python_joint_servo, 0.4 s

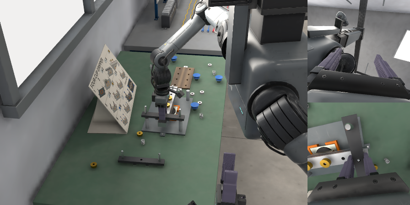R joints 11 87 -51 104 -51 -12 117, 278 -514 93, 0 0 -100, 27 96 0, 30. L joints -42 8 16 133 7 95 24, 175 293 515, -10 -30 95, 20 93 32, 94. Torso joints 605. Base. Camera 378 992 1191, -3 -83 -56, -100 7 -4
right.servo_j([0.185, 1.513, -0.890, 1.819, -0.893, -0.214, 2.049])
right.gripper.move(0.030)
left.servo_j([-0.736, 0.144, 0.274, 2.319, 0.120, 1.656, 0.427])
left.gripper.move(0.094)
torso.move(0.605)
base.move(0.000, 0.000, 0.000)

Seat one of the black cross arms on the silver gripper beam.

right.servo_j([0.179, 1.491, -0.895, 1.796, -0.882, -0.223, 2.033])
right.gripper.move(0.000)
left.servo_j([-0.736, 0.145, 0.273, 2.319, 0.120, 1.656, 0.426])
